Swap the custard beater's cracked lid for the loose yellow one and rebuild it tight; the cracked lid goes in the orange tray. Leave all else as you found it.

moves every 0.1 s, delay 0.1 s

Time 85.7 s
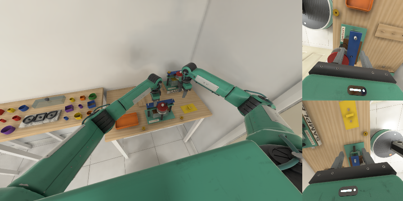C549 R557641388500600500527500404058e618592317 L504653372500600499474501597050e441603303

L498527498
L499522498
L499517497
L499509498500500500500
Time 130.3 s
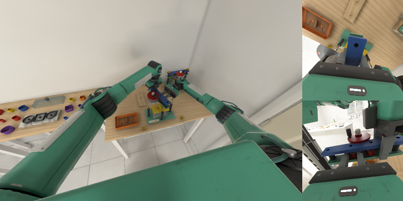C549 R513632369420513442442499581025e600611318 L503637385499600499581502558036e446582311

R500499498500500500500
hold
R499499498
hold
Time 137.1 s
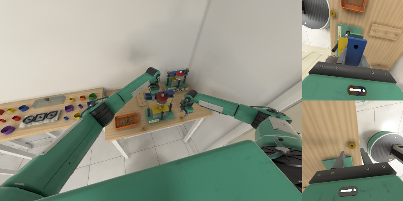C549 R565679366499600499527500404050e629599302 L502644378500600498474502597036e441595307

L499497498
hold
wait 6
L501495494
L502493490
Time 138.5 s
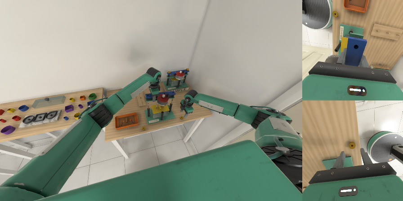C549 R565679366499600499527500404050e629599302 L503643375500600498474502597036e439596307

L500503498
L500503498
L499502498
L498503498500500500500
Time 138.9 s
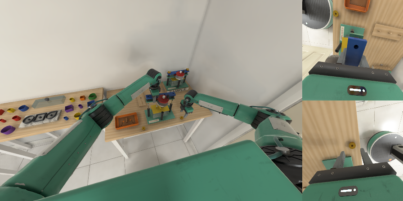C549 R565679366499600499527500404050e629599302 L503644374501600498474502597036e439597306

L498504498
L499505498499500502500
L499505498
L499504498
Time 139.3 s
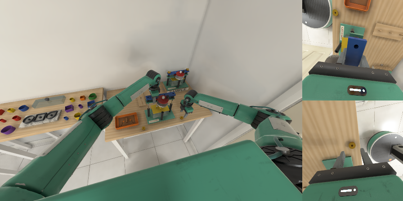C549 R565679367499600499527500404050e629599302 L503647374502600498474502597036e439598306

L499502499
hold
hold
L499499498
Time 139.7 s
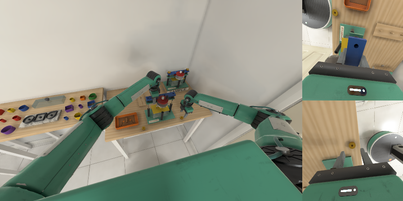C549 R565679367499600499527500404050e629599302 L503648374502600498474502597036e439599306

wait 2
R500497499501497500490
R501494499501494500500 L499499498499500503500
R503489500500488500500
R505485500500482500500
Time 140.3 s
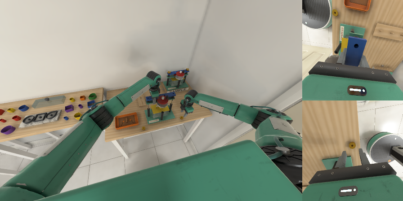C549 R566678367499600500531500405040e630598302 L503648374501600498474502597036e440598306

R506482501500476500500 L499500499
R506479502500472500500 L499499499
R507476503500467500500 L499496498
R507474503500463500500 L498493498500499501500e505500500
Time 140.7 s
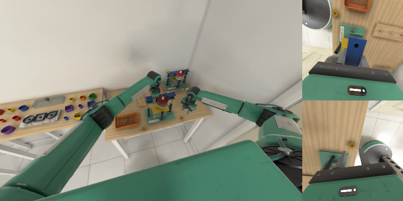C549 R568671368499600500560500420040e632594302 L503648374501600498475503597036e440598306

R507473504500459500500 L498491498501499499500e503501501
R506472505500456499500 L500491498e501500501
R505472506500454500500 L500492499501502498500e501496503
R504473506499452500500 L499494500500503498500
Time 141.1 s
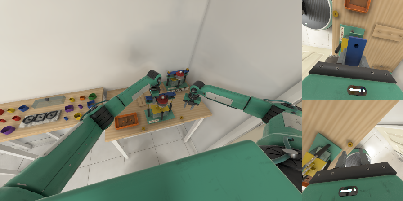C549 R571661370500600500594500467040e634588302 L503646374500600498473502596036e440599306

R503475507500450500500 L499494501500504498500
R501477508500450500500 L499494502500506499500
R499478508500449500500 L499493502500508499500
R497480508500450500500 L499492503500509499500
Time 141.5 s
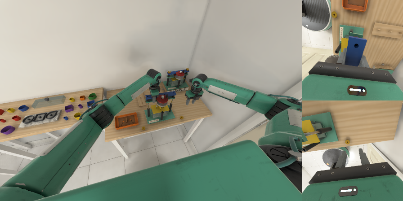C549 R573650373500600499593500537040e635583304 L503645375500600498480502598036e440597306

R495482509501451501500 L499492504500510499500
R493484509502452504500 L499491504500511499500
R490486508503453508500 L499491504501512499500
R488487507503456511500 L499490504501513499500
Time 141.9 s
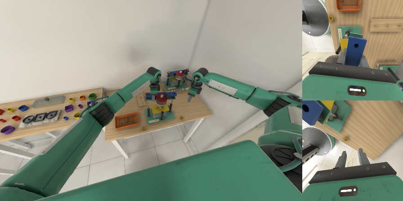C549 R571643378498600500545501589040e634581306 L502643377500600498495502600036e441594308

R485489505502460515500e498498503 L499491504500512499500
R484491503500463519500 L499491504499511499500
R483493502497467521500 L499491504500511499500
R482494500495471523500 L499492504500510499500
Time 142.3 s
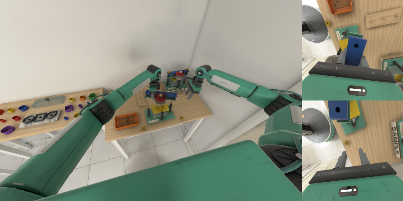C549 R565639381477597496486501599040e634580307 L502640380500600498513502599036e442590309

R482494498492477524500 L498493503500509499500
R483494496490482524500 L498494501499507499500
R483494495488489524500 L499494500500505499500
R483494495487494524500 L500495499500503499500
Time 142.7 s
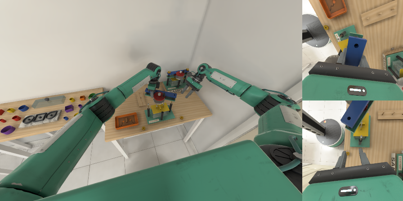C549 R558637380451583473453500588040e628585311 L502638382500600498526502596036e443588310

R485495495487498523500
R486495494487500522500
R487495494487500522500 L499497498
R488495494488500521500
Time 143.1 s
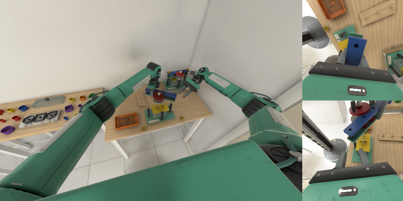C549 R553635379431559458448500586040e621593314 L502638382500600498529502596036e443587310

R490495494489500519500
R492496494490500516500
R494497495492500514500
R495496496494500512500
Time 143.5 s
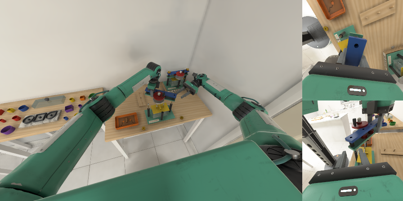C549 R549634377418528450448499586040e615601314 L502638382500600498529502596036e443587310

R497497496495500508500
R497497496497500505500
hold
R499498498
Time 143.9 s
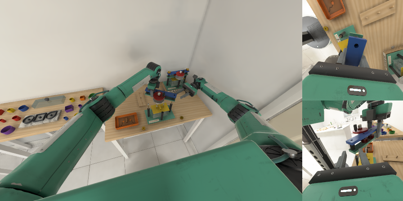C549 R547633376415510449448499586040e612605314 L502638382500600498529502596036e443587310

hold
hold
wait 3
R494499495500500500490
R489500492501500500500
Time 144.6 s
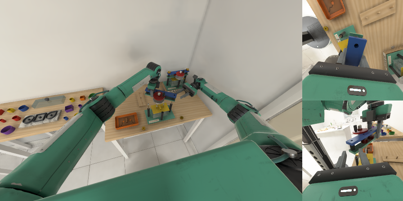C549 R547633376415509449448499586037e612605314 L502638382500600498529502596036e443587310

R488500491
R489499492
R490499493
R490499493
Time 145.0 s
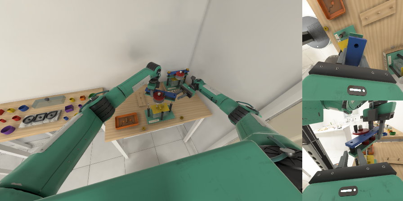C549 R543633374415510449448498586030e613606313 L502638382500600498529502596036e443587310

R490498493
R490498492
R490498492
R491498493
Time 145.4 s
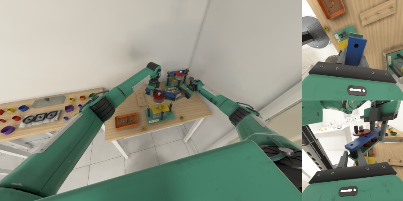C549 R538633371415510449448498586030e613607312 L502638382500600498529502596036e443587310

R494499496
hold
R499499498
hold
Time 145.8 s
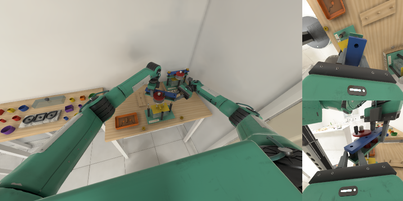C549 R537633370415510449448498586030e614608311 L502638382500600498529502596036e443587310

R499498498500500500486
hold
hold
hold
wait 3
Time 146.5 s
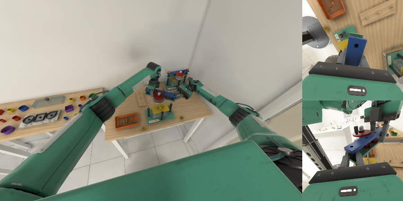C549 R537633370415510449448498586019e614608311 L502638382500600498529502596036e443587310

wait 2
R500499500
R500499501
R499498501
R499498500
hold
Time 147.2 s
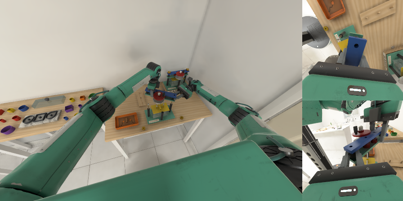C549 R537633371415510449448498586019e613608312 L502638382500600498529502596036e443587310

L499497497499500500500
hold
hold
hold
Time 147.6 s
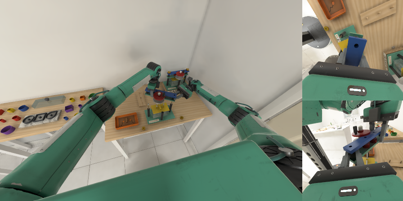C549 R537633371415510449448498586019e613608312 L502638382500600498529502596036e443587310

R499498499
R500498499501500500509
hold
hold
hold
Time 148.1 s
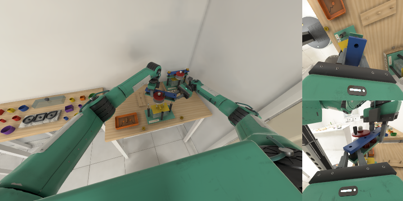C549 R537633371415510449448498586028e613608312 L502638382499600498529502596036e443587310

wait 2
R499499499
R503499501
R507498503
R509498504
R510499504
